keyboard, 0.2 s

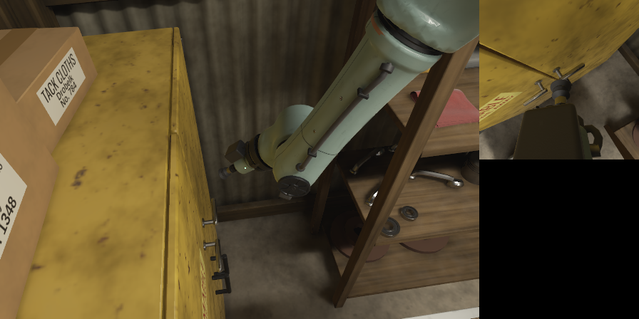R -57 504 442, -71 68 18, 27 2 96, 40. Camera 1467, -3 72 69, 100 4 0

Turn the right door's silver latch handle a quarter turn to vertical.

> d5 f44 i1 q2 j3
